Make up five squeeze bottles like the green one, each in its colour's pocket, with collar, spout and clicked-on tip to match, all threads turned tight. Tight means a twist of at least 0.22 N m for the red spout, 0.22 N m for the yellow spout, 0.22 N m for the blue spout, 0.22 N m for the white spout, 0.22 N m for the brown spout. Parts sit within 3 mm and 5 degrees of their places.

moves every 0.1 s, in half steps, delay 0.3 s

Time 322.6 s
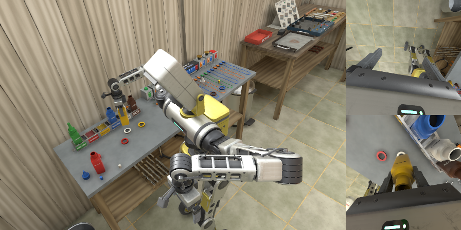C541 R396735530500600500478500598049e460674563 L494687343500600500445500583110e565641345

hold
hold
R497490499
R494476497
R472468483500492500500
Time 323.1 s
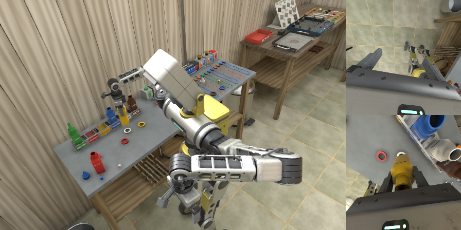C541 R396735529500600500478500598049e459674563 L493687343500600500445500583110e565641345

R445470466500482500500
R424484457499474498500
R414498460500468500500
R411506476500466500500
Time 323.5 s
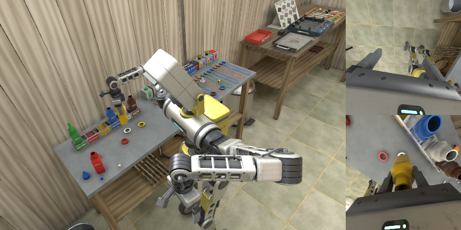C541 R393731528499600500476500597049e457674563 L494687343500600500445500583110e565641345

R409508496501464502500
R410510520501466502500
R415512536501468502500
R430516539500472500500
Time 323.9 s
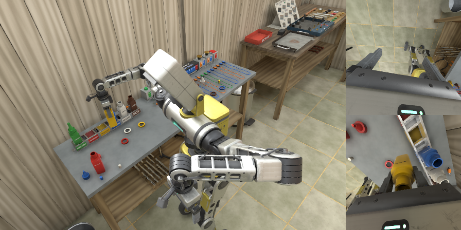C541 R375729520501600500455501589049e438678557 L493688343500600500445500583110e565641345

R447522532501480502500
R466524521501488502500
R483520511
R494512506
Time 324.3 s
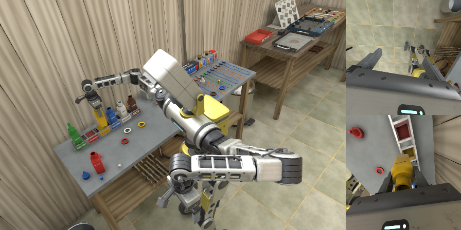C541 R356733527501600499434501575049e424683548 L493687343500600500445500583110e565641345

R499506503
hold
hold
hold
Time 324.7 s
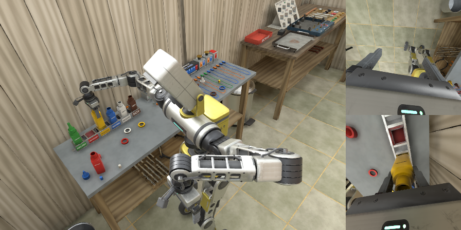C541 R353736529500600500431500573049e423683547 L493687343500600500445500583110e565641345

R501512502
R501528502
R501540502
R501546502
